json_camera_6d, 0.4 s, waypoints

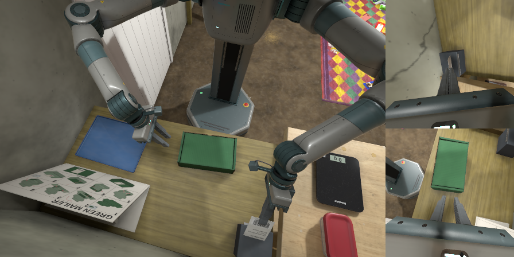R -108 49 800, 40 46 80, -15 89 -43, 27. L 235 303 653, -12 88 47, 21 -44 87, 0. Base. Camera 896, -3 -42 -91
{"right": {"position": [-0.108, 0.049, 0.800], "rotation": [0.904, -0.050, -0.424, -0.154, 0.889, -0.432], "gripper": 0.027}, "left": {"position": [0.235, 0.303, 0.653], "rotation": [-0.970, -0.204, 0.128, 0.208, -0.438, 0.875], "gripper": 0.000}, "base": [0.000, 0.000, 0.000]}

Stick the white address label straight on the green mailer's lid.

{"right": {"position": [-0.108, 0.049, 0.800], "rotation": [0.904, -0.050, -0.425, -0.154, 0.888, -0.433], "gripper": 0.027}, "left": {"position": [0.148, 0.183, 0.699], "rotation": [-0.980, -0.165, 0.110, 0.173, -0.441, 0.881], "gripper": 0.000}, "base": [0.000, 0.000, 0.000]}
